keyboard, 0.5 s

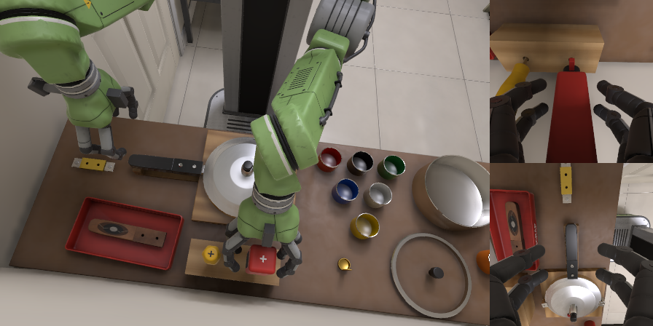R -221 504 266, 0 100 0, 12 0 99, 64, tips 18 -39 141, 18 40 141, -18 40 141, -18 -40 141. L 49 538 35, -6 87 -49, 99 -1 -12, 64, tips 18 40 146, 18 -40 146, -18 -40 147, -18 40 147. Base. Camera 695, 4 93 38, 100 -4 0

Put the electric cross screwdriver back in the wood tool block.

R> x1 L> d7 r16 w54
